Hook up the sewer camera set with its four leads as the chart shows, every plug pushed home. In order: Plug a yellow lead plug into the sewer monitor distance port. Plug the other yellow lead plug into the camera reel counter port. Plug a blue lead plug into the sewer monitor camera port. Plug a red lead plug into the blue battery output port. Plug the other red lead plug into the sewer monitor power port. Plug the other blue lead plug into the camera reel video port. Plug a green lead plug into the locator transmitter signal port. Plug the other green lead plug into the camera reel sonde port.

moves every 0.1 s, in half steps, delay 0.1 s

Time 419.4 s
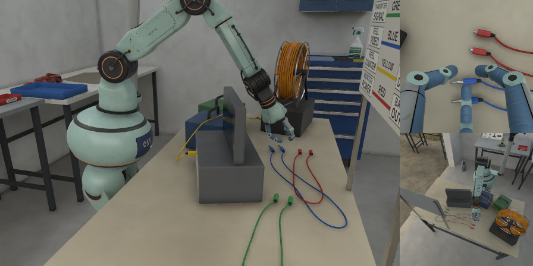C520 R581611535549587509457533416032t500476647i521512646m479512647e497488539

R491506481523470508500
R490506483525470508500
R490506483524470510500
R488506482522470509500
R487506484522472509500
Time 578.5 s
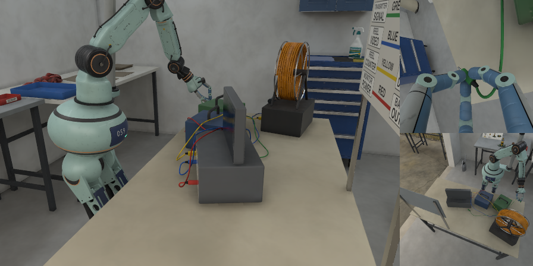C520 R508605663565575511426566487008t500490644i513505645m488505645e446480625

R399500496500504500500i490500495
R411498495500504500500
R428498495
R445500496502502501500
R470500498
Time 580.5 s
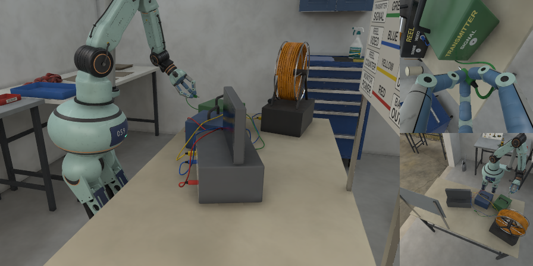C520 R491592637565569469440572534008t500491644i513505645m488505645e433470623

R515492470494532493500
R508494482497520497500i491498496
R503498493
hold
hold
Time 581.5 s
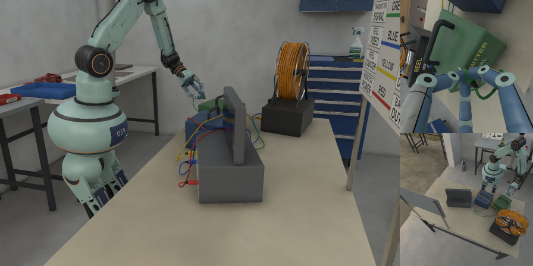C520 R502591624561563453450577539008t500491644i513504645m487505645e439474622

R518510488
R507514494499500497500i491499496
R501514498i493499497m507499497
R500512500i498500499m502500499
R500514500t500501500i500501501m500501501
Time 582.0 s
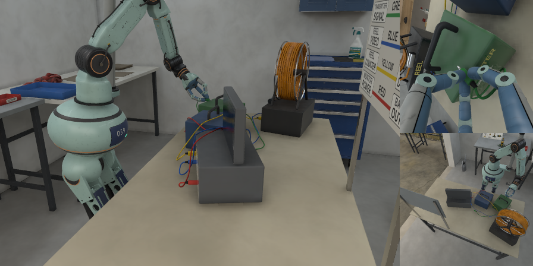C520 R506594622563562452451579538008t500490644i513503645m487504645e443476622

R501516498t500501500m500502501
R503518499
Rt500503499
hold
Rt500506498i498501499m501504500
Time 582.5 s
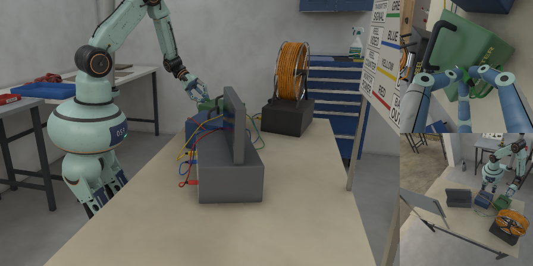C520 R505594622563561452452579538012t500486645i514504646m487502645e444477623

Rt500507498
R504514495501498503500t500508498m501505501
R502512496500490504500t500508498
R500512496500486504500t500500501i496502499m503503500
R501514494501490503500t500502499i493499497m506499497
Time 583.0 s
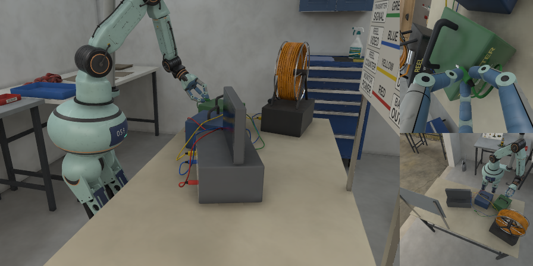C520 R505594622565561455450579535012t500486645i514505646m487506646e443477622

R502516494
hold
R506510496i495499498m505498498
R506504496
R506496496
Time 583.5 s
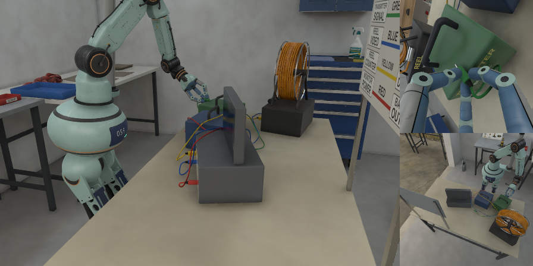C520 R505595622567561457449579534012t500484645i512505645m488506645e443476622

R505486498i495498498m506497497
R500482500i493496497m507496496
R482484512t500504498i492496496m508495495
R462494527t500505497i491495495m509495495
R448514536499500502500t500507497i490495495m510495495
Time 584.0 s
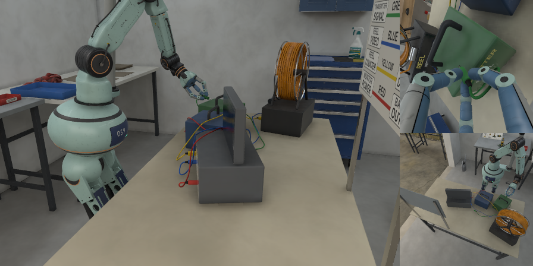C520 R503591623566562457448579534011t500485645i512505645m488506645e441473620

R447534538496498505500m511495495
R461556529486498507500t500508497i488495494m512494494
R481570518475498509500t500509496i487494493m513494493
R497566507470498505500
R507556499468498499500
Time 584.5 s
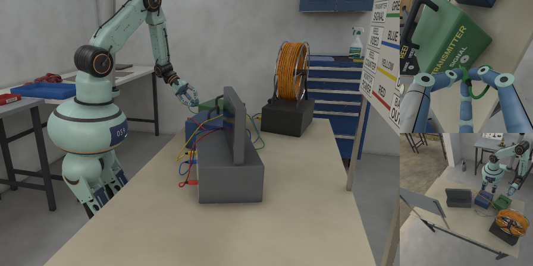C520 R493604631564559450444580522010t500486645i511505645m489506645e441483634

R512548492469498496500
R515540491470498494500
R509522495482500497500
R503508499494500498500
hold
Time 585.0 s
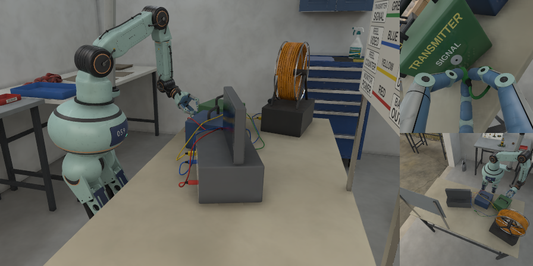C520 R496613629566543438447585503010t500486645i511505645m489506645e447502645

hold
R503502497496500494500
R507504494491500490500
R509504493
R511502494499500497500
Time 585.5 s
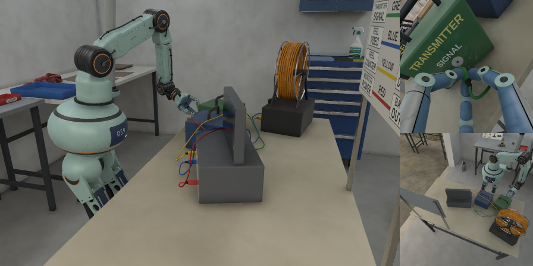C520 R497614628568538437451587499010t500486645i511505645m489506645e448505647

hold
hold
R500500500
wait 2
R502498496
R504498495
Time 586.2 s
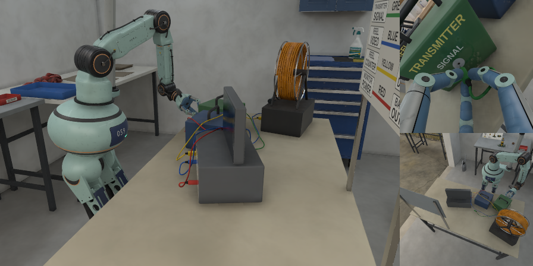C520 R498614627568537437451587499010t500486645i511505645m489506645e449506646

R506500496498500499500i486495492
R506500496
R506500496
R506500496
hold
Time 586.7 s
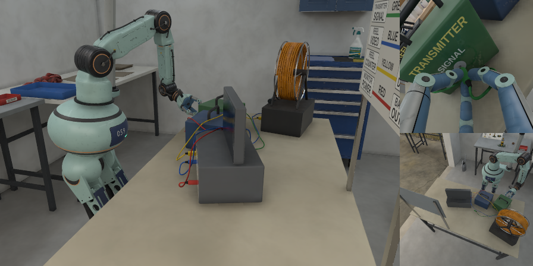C520 R500614626568537437452588499010t500486645i511505645m489506645e450506645

hold
Rt500511494i483492490m516492490
Rt500519489i474487481m526487481
R504500495t500522486i471485476m529484476
R507500494m529484476
R509500493i471485476
R512500492
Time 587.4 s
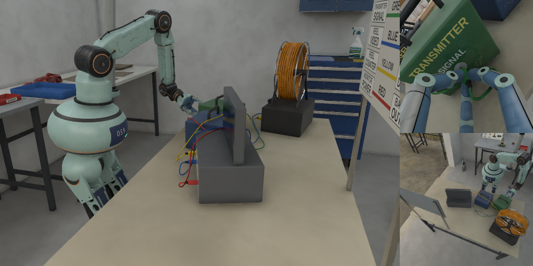C520 R500613626568536437452588498008t500488644i510505644m490507644e451506645

R513502490
R512502492
R513500490
R514500488
R514502488t500519488i471485477m528483477
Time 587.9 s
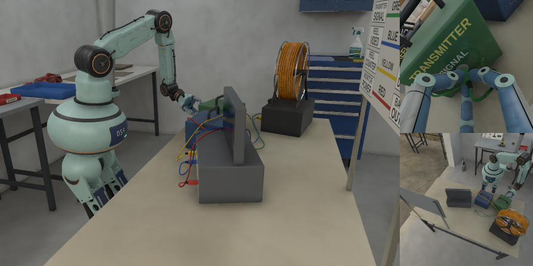C520 R502613625568537437452588498007t500489644i510506644m490507644e452506644

Rt500520487i472484477
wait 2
R504500495
R501500498
R497500501
R495500502t500515491i478488484m523487484
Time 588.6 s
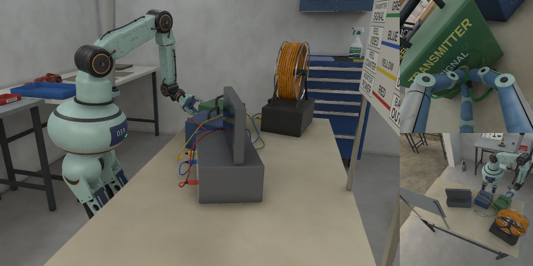C520 R502613624568537437452588498008t500489644i510506644m489507644e452506644

R494498504t500506497i492496496m508495496
Rt500499500i501501500m500501500
Rt500498500i502502500m498502500
Rt500496499i503503499m497503499
R497500501t500492501i506504501m494504500
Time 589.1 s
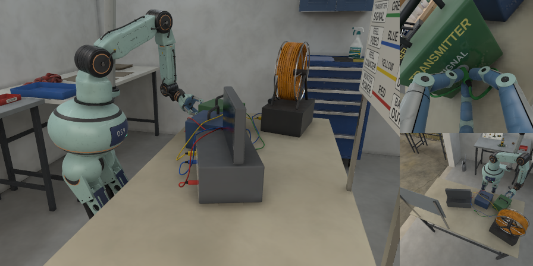C520 R502613625568537437452588498012t500486644i512506645m487508646e451506644

Rt500493502i507504502m493504501
Rt500495502m495502501
Ri503502501
Rt500498501m499500501
hold
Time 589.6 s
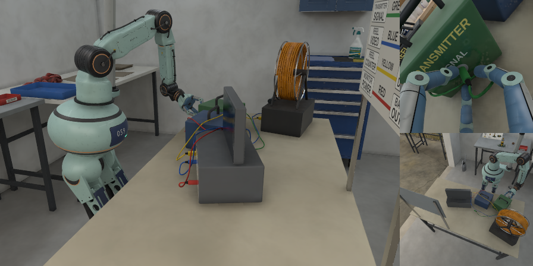C520 R501613625568537437452588498030t500477647i520511646m480512647e451506644

hold
R499500502
R497500503
hold
R497500501
hold
R500500500
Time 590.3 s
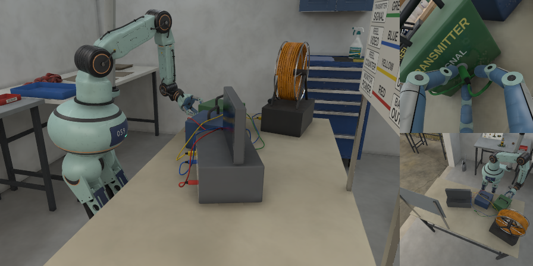C520 R501613625568537437452588498030t500477647i520511647m480512647e451506645

hold
R497496503t500504500i497498500m503498500
R482482516t500507497i491495496m509494496
R468464530502500501500t500503500i497498500m503498500
R463444526507504503500t500508497i490494495m511494495
R466428507513510505500t500498501i503502501m498501501
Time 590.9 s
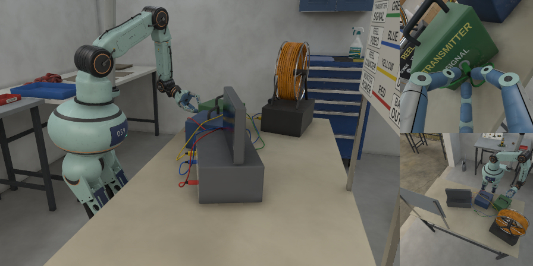C520 R496608630568538437451587500018t500482646i514508645m485508645e447502646

R482422475521518507500t500498501i503502502
R499422447524522504500i505503503m495503503
R510422430523524501500
R512424425519524497500
R513428423514524493500
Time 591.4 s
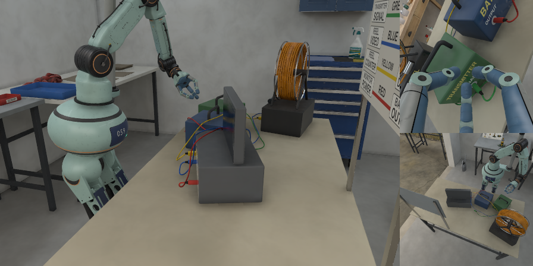C520 R494587618556553436451583526022t500481646i516509646m484509647e440478629

R515430424510524491500
R514434426505524489500
R512440431503520488500
R506464459501512492500
R501488487
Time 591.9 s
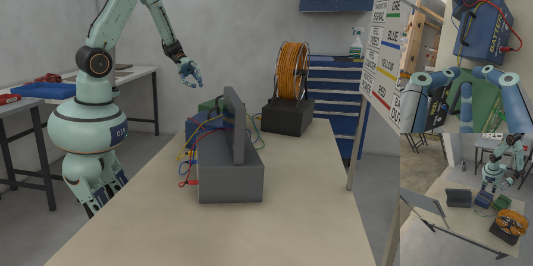C520 R497570599547554430465584541022t500481646i516509646m484510647e434464609

hold
R501500503
B501500500
B509501500
B523503500
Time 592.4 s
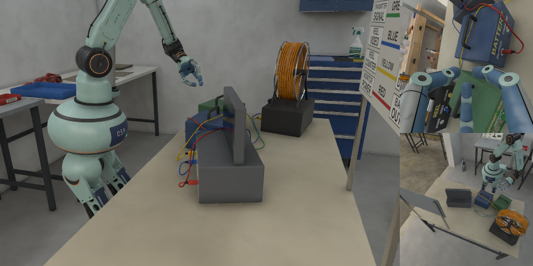C520 R497569598547553429466585541022t500481646i516509646m484510647e433464608

R507502499 B537506500
B548508500
B553509499
B551508499
B545507500
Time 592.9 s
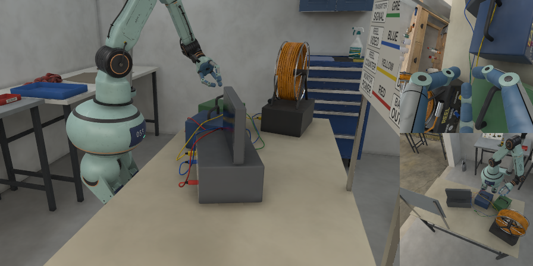C520 R521569595546553429466585541022t500481646i516509646m484510647e454464605

B534505500
B517503500
hold
hold
hold
